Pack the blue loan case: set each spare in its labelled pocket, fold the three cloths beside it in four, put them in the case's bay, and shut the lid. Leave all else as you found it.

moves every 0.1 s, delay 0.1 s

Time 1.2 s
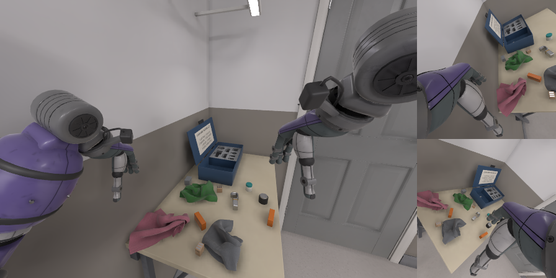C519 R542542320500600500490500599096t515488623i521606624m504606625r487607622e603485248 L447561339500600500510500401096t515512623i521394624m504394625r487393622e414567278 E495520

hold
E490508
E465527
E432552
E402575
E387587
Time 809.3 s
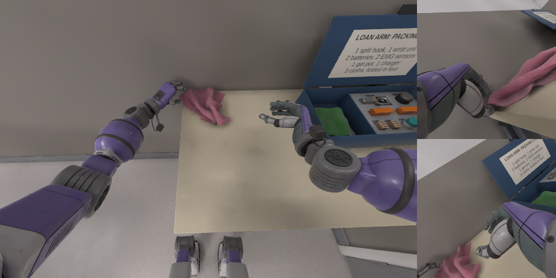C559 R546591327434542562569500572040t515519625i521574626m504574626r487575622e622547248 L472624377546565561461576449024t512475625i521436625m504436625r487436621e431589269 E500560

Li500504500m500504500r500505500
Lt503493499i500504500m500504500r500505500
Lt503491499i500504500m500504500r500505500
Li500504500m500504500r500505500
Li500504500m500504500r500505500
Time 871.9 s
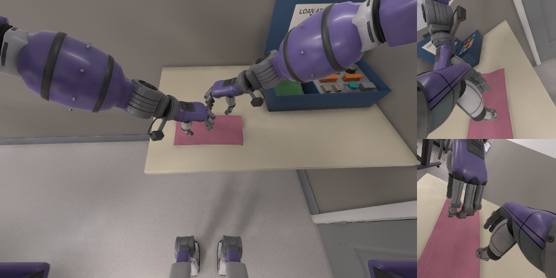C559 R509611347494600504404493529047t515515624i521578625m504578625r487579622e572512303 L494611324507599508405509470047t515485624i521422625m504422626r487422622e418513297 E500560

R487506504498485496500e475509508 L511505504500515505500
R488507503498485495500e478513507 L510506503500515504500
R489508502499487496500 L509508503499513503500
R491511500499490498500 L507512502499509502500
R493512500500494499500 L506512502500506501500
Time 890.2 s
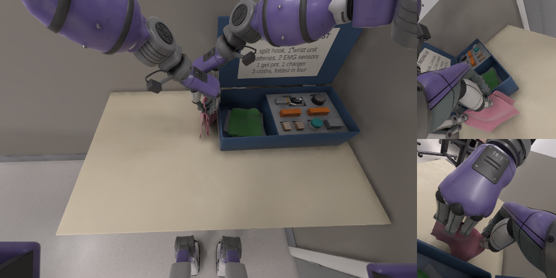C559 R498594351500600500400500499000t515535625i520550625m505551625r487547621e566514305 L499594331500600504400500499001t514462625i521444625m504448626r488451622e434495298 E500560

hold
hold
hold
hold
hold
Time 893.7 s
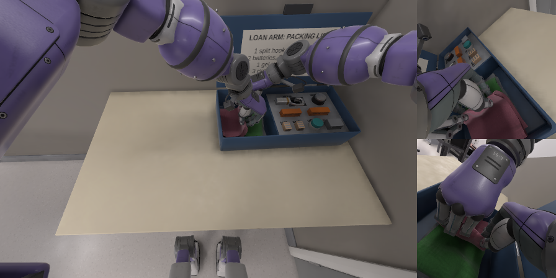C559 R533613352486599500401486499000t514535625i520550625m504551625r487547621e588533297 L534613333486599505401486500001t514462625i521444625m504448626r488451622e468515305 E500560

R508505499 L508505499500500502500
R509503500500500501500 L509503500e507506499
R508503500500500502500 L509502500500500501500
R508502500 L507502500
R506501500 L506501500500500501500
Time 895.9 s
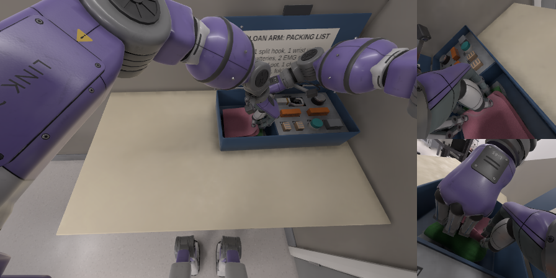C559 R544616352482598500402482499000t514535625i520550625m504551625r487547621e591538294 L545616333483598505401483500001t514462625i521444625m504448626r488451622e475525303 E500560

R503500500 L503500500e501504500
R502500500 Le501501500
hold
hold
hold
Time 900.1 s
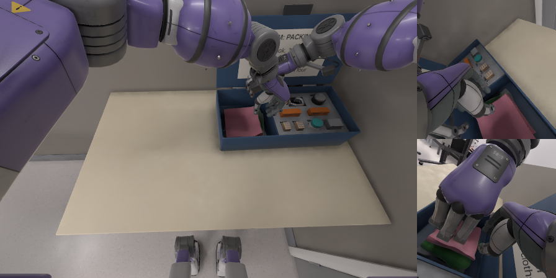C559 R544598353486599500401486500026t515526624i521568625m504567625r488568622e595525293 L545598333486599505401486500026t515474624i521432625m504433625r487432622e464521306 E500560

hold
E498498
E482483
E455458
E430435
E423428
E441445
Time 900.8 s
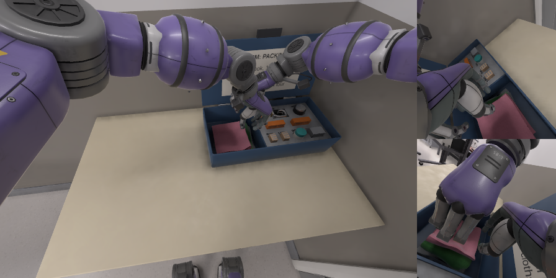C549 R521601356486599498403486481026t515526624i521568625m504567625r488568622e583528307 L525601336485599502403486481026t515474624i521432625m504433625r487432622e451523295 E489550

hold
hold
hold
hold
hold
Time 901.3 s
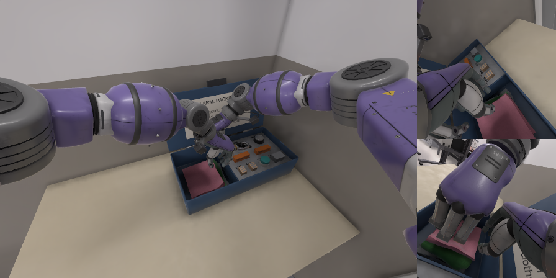C541 R501604356486599495407486466026t515526624i521568625m504567625r488568622e570531317 L508604337485599500407486466026t515474624i521432625m504433625r487432622e442526284 E480541

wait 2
B494503500
B482510499
B468517498
B460521498
B460520499
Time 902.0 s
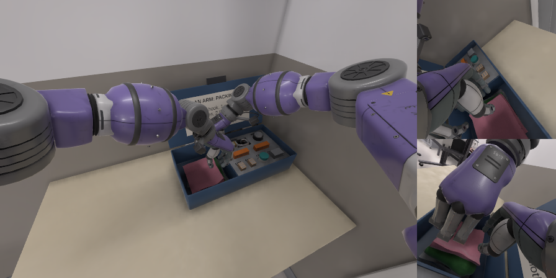C541 R501604355486599495407485466026t515526624i521568625m504567625r488568622e569531314 L508604337485599499407486466026t515474624i521432625m504433625r487432622e442526281 E480541

B470515499
B484508499
hold
hold
hold
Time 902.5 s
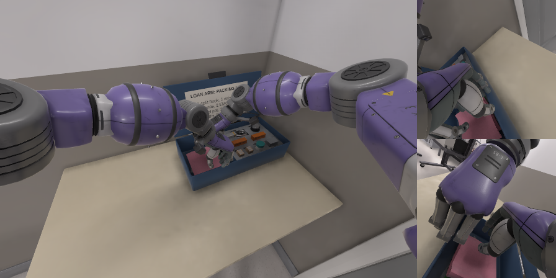C541 R501604356486599496407486466026t515526624i521568625m504567625r488568622e570531317 L508604337485599500407486466026t515474624i521432625m504433625r487432622e442526284 E480541

hold
hold
hold
hold
hold
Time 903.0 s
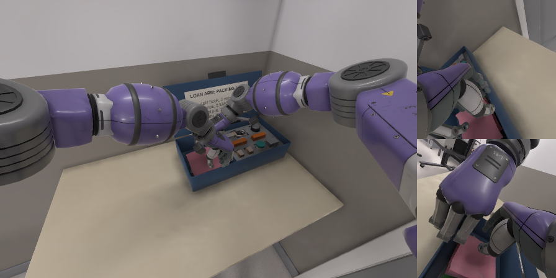C541 R501604356486599495407486466026t515526624i521568625m504567625r488568622e570531317 L508604337485599500407486466026t515474624i521432625m504433625r487432622e442526284 E480541

Re505509498
Re508517497
Re508521497
Re506519497
Re505519496
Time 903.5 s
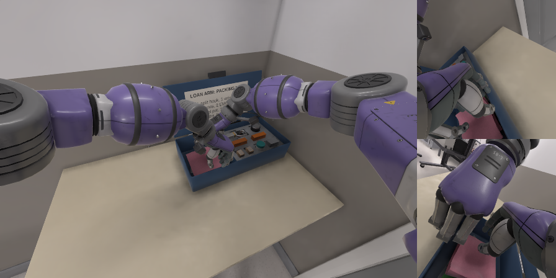C541 R501604356486599495407486466026t515526624i521568625m504567625r488568622e573538316 L508604337485599500407486466026t515474624i521432625m504433625r487432622e442526284 E480541

Re503519496
Re502519496
Re501520496
Re500521496
Re499520495
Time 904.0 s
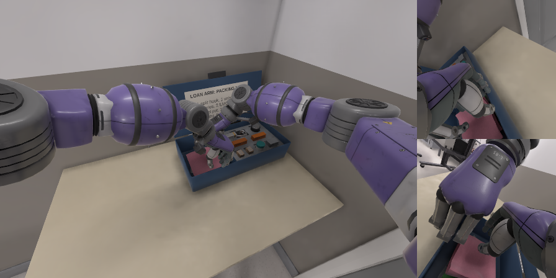C541 R501604356486599495407486466026t515526624i521568625m504567625r488568622e574549313 L508604337485599500407486466026t515474624i521432625m504433625r487432622e442526284 E480541

Re497521495
Re495521495
Re494520495
Re493520495
Re491520495
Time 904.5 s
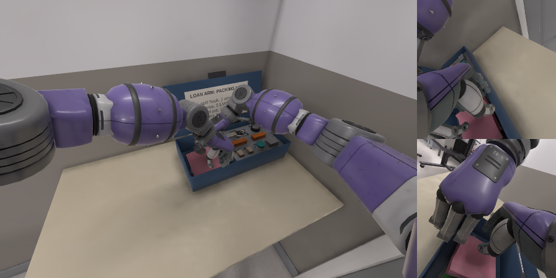C541 R501604356486599495407486466026t515526624i521568625m504567625r488568622e571560311 L508604337485599500407486466026t515474624i521432625m504433625r487432622e442527284 E480541

Rt500499500i500501500m500501500r500502500e489520494 Lt500501500i500499501m500499500r500499500
R500497502500502500500t500498500i500502500m500502500 L496498498t500507500i500493501m500493500r500493500
R501494503500504500500 L492498495501499498500t500512500i500489500m500488500r500489500
R503488506500508500500t500499500e506499499 L487496491501498497500r500490500
R504484509500511500500e507499499 L482494488501497497500
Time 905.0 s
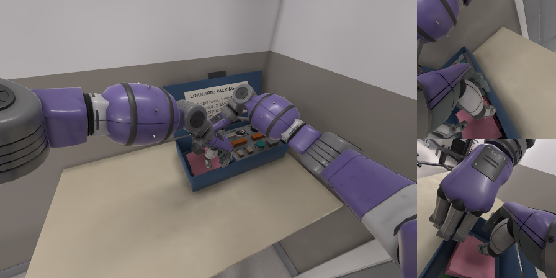C541 R501602357486599496406485470030t515524624i521569625m504569625r488570622e570565309 L506603336487599500407488465042t515482624i521424626m504424626r487424622e437525283 E480541

R505482510500513500500 L479493487502496496500
R505481511500513500500 L478493486502496495500
R505480511500514500500 L478493486502497495500
R504481511500514500500 L479494487502497495500
R505481511500514500500 L481496488502496496500
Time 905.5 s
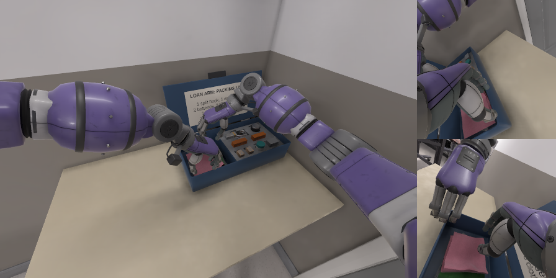C541 R504592362486599499401486494030t515524624i521570625m504569625r488570622e575562308 L495599329495600504409497459050t515486624i521421625m504421626r487421622e422518276 E480541

R505481511501514501500 L483497489501495496500
R506480511502514503500 L484498490500494497500
R506481510502514504500 L485498491501494497500e492484490
R506482509501514503500 L486498491501495497500e501473492
R506482508501514503500 L487498491501495497500e508469494
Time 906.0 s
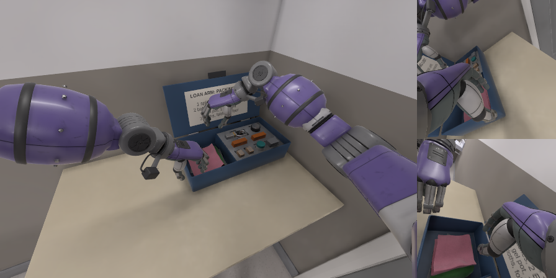C541 R507582368482598505404482519030t515524624i521570625m504569625r488570622e581559307 L487598323501600506413504450050t515486624i521421625m504421626r487421622e417509270 E480541

R507480509502514504500 L487497492501494497500e508472494
R506482509502514504500 L487499492500494497500
R506483509502513503500 L487499493500494497500
R505483509502513503500 L487499493501494497500
R505482509502514504500 L488498493501494497500e501489494
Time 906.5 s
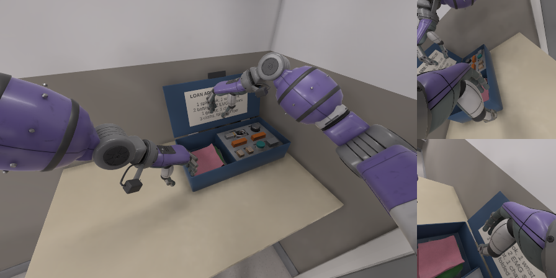C541 R510572373479597513413475542030t515524624i521570625m504569625r488570622e586557305 L480597319507599508420510441050t515486624i521421625m504421626r487421622e420497267 E480541

R506482509502514504500 L488499493501494498500e488498491
R504483510502513503500e493509500 L487499494501494498500e480505489
R501483511502513503500e469532503 L486499494501494497500e479506488
R502487512501514503500e453543503 L485501494501494497500e480507487
R505489512501515503500e451534502 L485501494501494497500e481507487
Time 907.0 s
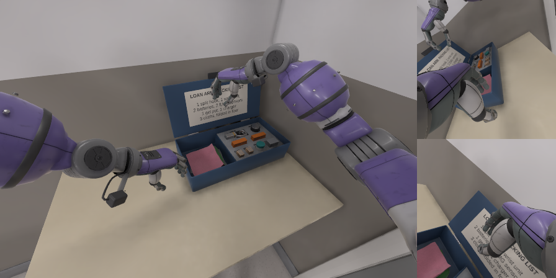C541 R511563379476595522428468561030t515524624i521570625m504569625r488570622e576566306 L473596315511599511428515433050t515486624i521421625m504421626r487421622e411499261 E480541

R504489513501513502500e461519503 L485500493501494497500e481507486
R502489514502510502500e471508504 L484500493502493497500e479509484
R500489516503509501500e477501505 L484500493503493498500e479511483
R499488519504509501500e479497506 L484500494504493498500
R499489520503508502500e480496506 L484501494504493497500
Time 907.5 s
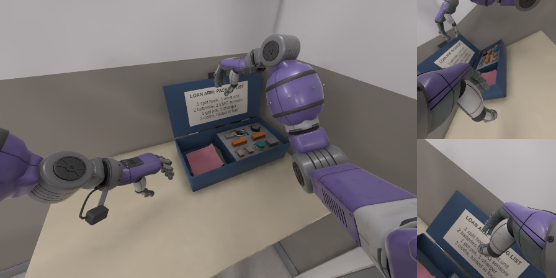C541 R513556387477593530444462573030t515524624i521570625m504569625r488570622e560571308 L465596312514598517437522425050t515486624i521421625m504421625r487421622e400504252 E480541

R498490521503508502500e480495506 L484501493503493497500e481513480
R497490523503508501500e480493507 L484500493503492498500e481513480
R496490524503508501500e480491506 L484500493504492498500e482513478
R496491523504508502500e481491505 L484500493504493497500e483514478
R497492522503508502500e482491504 L485500494503494497500e484516477
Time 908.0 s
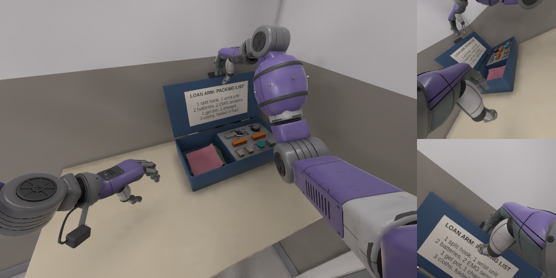C541 R511551400479590538456457579030t515524624i521570625m504569625r488570622e550566311 L457596309515595526450530419050t515486624i521421625m504421625r487421622e390511241 E480541

R497494519503506501500e484492504 L487501495502495498500e487515479
R497496515502505501500e488493503 L490501496502496499500e491512484
R499497509e493496502 L495500498e495507490
R500499504501501500500 L498500499500499500500
hold
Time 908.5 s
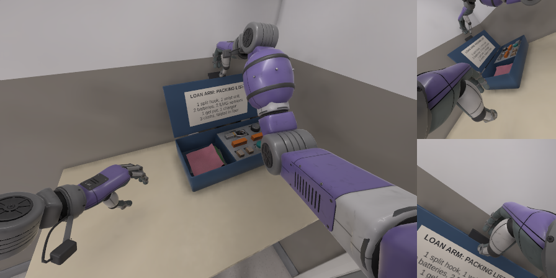C541 R510548408481589542464453581030t515524624i521570625m504569625r488570622e545563313 L451596307516594530456534417050t515486624i521421625m504421625r487421622e386516233 E480541

hold
hold
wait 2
L501500501
hold
hold
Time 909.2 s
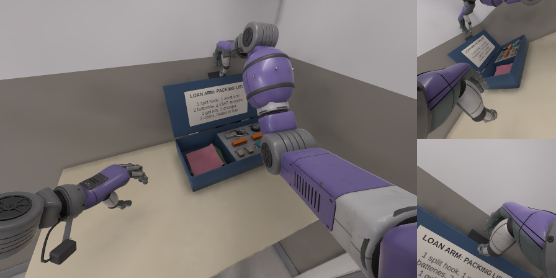C541 R510548408481588543464453581030t515524624i521570625m504569625r488570622e545563313 L451596307516594530457534416050t515486624i521421625m504421626r487421622e386515234 E480541

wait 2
R499500502
R498501505
R497501506
R498501505
R498501505
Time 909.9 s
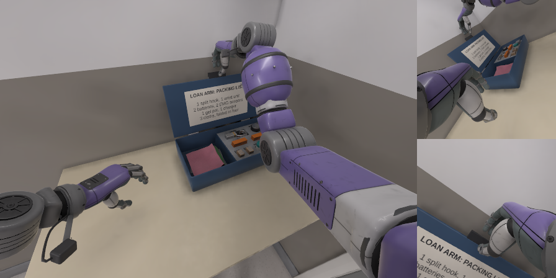C541 R509549410481588543464453581030t515524624i521570625m504569625r488570622e544562313 L451596307516594530457534416050t515486624i521421625m504421625r487421622e386515234 E480541

R498501505
R498502505
R498502505
R498503505
R499503504
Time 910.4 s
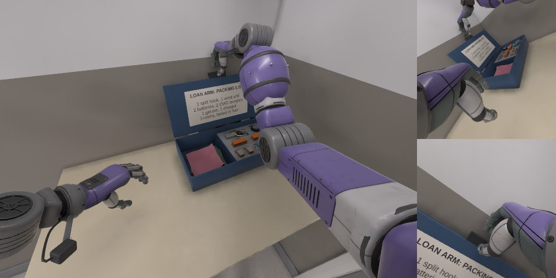C541 R508549413481588543464453581030t515524624i521570625m504569625r488570622e543560314 L451596307516594530457534416050t515486624i521421625m504421626r487421622e386515234 E480541

R499503504
R499503504
R499505502
R499506501
R499506501
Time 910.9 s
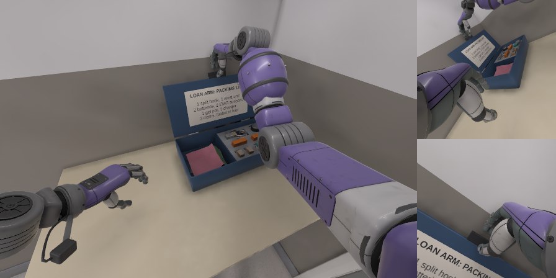C541 R508552414481588543464453581030t515524624i521570625m504569625r488570622e543560314 L451596307516594530457534416050t515486624i521421625m504421626r487421622e386515234 E480541

R500506501
R500506500
R500506500
R500506500
R500506500
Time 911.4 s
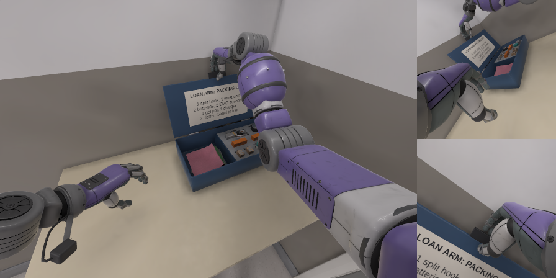C541 R508555414481588543464453581030t515524624i521570625m504569625r488570622e543562313 L451596307516594530457534416050t515486624i521421625m504421626r487421622e386515234 E480541

R500505500
R500506500
R500506500
R500506500
R500506500
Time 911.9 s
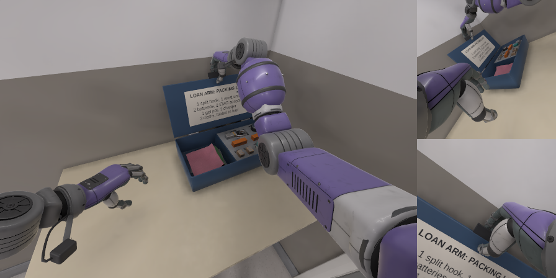C541 R508558414481588543464453581030t515524624i521570625m504569625r488570622e543563313 L451596307516594530457534416050t515486624i521421625m504421626r487421622e386515234 E480541

R500505500
R500503500
hold
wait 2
R500499499
R501499497
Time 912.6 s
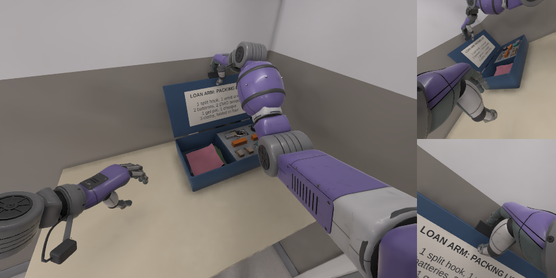C541 R508559414481588543464453581030t515524624i521570625m504569625r488570622e543564312 L451596307516594530457534416050t515486624i521421625m504421626r487421622e386515234 E480541

R502499495
R503498495
R503498495
R503498495i500499500
R502498495
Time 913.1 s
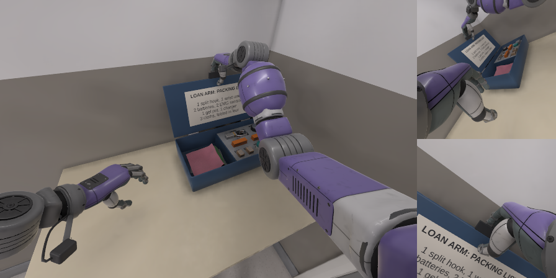C541 R509559412481588543464453581030t515524624i521570625m504569625r488570622e544566311 L451596307516594530457534416050t515486624i521421625m504421625r487421622e386515234 E480541

R502498495501501501500
R503499494
R503499494i500499501
R502499495
R502499495
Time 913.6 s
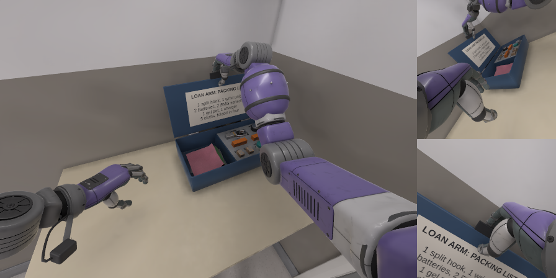C541 R510558409481588544465452580030t515524624i521570626m504569625r488570622e545569310 L451596307516594530457534416050t515486624i521421625m504421626r487421622e386515234 E480541

R502499495i500498500
R502499495
R503499495i500499499
R503499494501500500500i500499499
R502499494
